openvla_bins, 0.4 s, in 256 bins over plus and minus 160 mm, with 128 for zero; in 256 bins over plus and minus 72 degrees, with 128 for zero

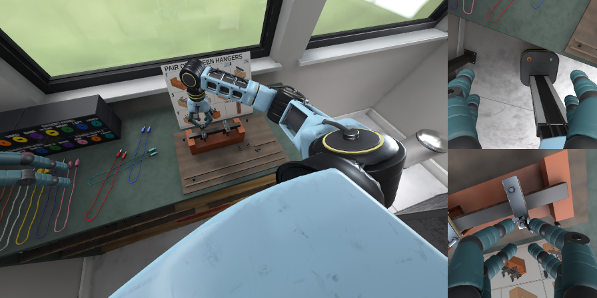R -96 -120 655, 0 52 85, -100 0 0, 15, tips 18 -15 131, 19 16 131, -19 15 131, -19 -15 131. L -342 78 245, 0 52 85, 81 -50 31, 112, tips 19 66 131, 19 -66 131, -19 -66 131, -19 66 131. Base. Head -36 58. Camera 630, 0 -52 -85

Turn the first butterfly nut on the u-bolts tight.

137 135 123 128 175 204 27 128 129 128 128 127 128 128 128 128 128 128 128 128 128 128 128 128 128 255 128 128 128 128 128 128 128 128 128 128 128 128 128 128 128 128 128
